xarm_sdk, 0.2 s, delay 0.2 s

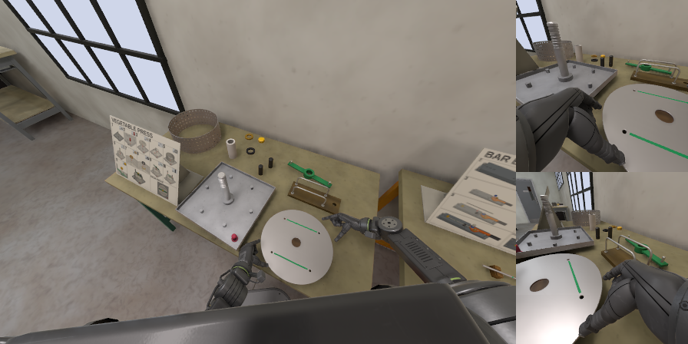R 353 -329 63, -15 63 -76, 97 22 0, 55, tips 13 -7 104, 13 85 105, 6 37 63, -8 34 55, -18 33 50. L 289 -39 72, 15 -63 -76, -97 -22 -1, 54, tips 13 7 104, 13 -82 106, 5 -37 62, -8 -34 56, -18 -33 50. Base. Head -6 52. Camera 126 -10 759, 62 -6 -78, -10 -100 0
right.set_servo_cartesian([352.9, -329.1, 62.8, -179.9, -40.6, 102.8])
right.set_gripper_position(583)
right.move_thumb(13.0, -7.0, 104.3)
right.move_index(12.7, 85.2, 105.1)
right.move_middle(5.6, 36.7, 62.7)
right.move_ring(-8.1, 33.5, 55.2)
right.move_little(-18.3, 33.1, 50.0)
left.set_servo_cartesian([289.4, -39.1, 71.8, -179.6, -40.2, -77.3])
left.set_gripper_position(571)
left.move_thumb(12.7, 7.2, 103.9)
left.move_index(13.0, -82.2, 105.9)
left.move_middle(4.8, -36.8, 62.3)
left.move_ring(-8.5, -33.9, 56.0)
left.move_little(-18.2, -32.9, 50.4)
base.move(0.0, 0.0, 0.0)
head.move(-5.6, 51.5)

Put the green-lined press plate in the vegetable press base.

right.set_servo_cartesian([353.0, -328.8, 62.8, -179.8, -40.6, 102.8])
right.move_thumb(13.0, -6.6, 105.0)
right.move_index(12.7, 85.2, 105.3)
right.move_middle(5.6, 36.8, 62.7)
right.move_ring(-8.1, 33.5, 55.3)
right.move_little(-18.2, 33.1, 50.1)
left.set_servo_cartesian([288.1, -40.7, 64.6, -179.7, -40.1, -77.3])
left.set_gripper_position(572)
left.move_thumb(12.8, 7.8, 103.6)
left.move_index(13.0, -85.9, 104.6)
left.move_ring(-8.6, -34.1, 55.6)
left.move_little(-17.9, -32.9, 49.9)
